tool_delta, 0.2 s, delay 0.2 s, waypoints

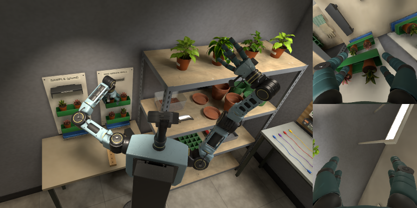R 321 362 775, -69 -33 65, -23 -75 -62, 112, tips 19 -66 131, 19 66 131, -19 66 131, -19 -66 131. L -223 1037 1185, 0 97 25, -100 0 2, 75, tips 19 46 131, 19 -46 131, -19 -46 131, -19 46 131. Base. Camera 1421, 7 66 75, 99 -11 0

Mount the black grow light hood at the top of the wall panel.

R499499501501501499500i500500500m500500500 L536459563517508573499t500500500i500500500m500500500r500500500 B500500499
